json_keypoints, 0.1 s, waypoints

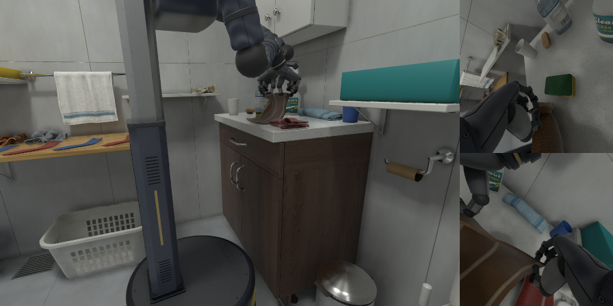R 468 0 966, -3 0 -100, 100 -9 -3, 0, tips 17 35 107, 20 50 107, 7 45 62, -10 43 56, -22 42 51. L 481 186 966, -23 -14 -96, 22 -97 9, 0, tips 16 -39 106, 21 -53 107, 7 -45 62, -10 -43 56, -22 -42 51. Base. Camera -162 -812 1000, 38 89 -26, 91 -41 -3
{"right": {"points": [471.6, -0.3, 1086.4, 457.7, 0.6, 966.8, 477.6, -1.2, 966.1], "thumb": [17.4, 34.8, 107.1], "index": [20.2, 50.0, 107.1], "middle": [6.6, 45.3, 62.5], "ring": [-10.4, 42.5, 56.0], "little": [-21.9, 41.8, 51.1]}, "left": {"points": [508.4, 202.4, 1081.9, 483.1, 176.0, 967.2, 478.6, 195.4, 965.4], "thumb": [16.1, -38.9, 106.5], "index": [21.5, -53.4, 107.0], "middle": [6.5, -45.2, 62.5], "ring": [-10.0, -42.6, 56.1], "little": [-21.9, -41.8, 50.8]}, "base": [0.0, 0.0, 0.000]}

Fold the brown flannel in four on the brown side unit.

{"right": {"points": [468.2, 0.5, 1084.8, 455.0, 1.7, 965.1, 475.4, -0.2, 964.5], "thumb": [18.3, 45.7, 101.3], "index": [21.0, 40.8, 101.5], "middle": [6.6, 45.1, 63.1], "ring": [-10.6, 42.8, 55.8], "little": [-21.3, 41.0, 51.4]}, "left": {"points": [506.2, 204.3, 1080.3, 481.6, 176.8, 965.6, 477.0, 196.7, 963.7], "thumb": [18.9, -48.2, 100.4], "index": [21.0, -46.0, 102.7], "middle": [6.5, -45.0, 63.2], "ring": [-10.1, -42.2, 56.2], "little": [-21.5, -41.6, 50.8]}, "base": [0.0, 0.0, -0.001]}
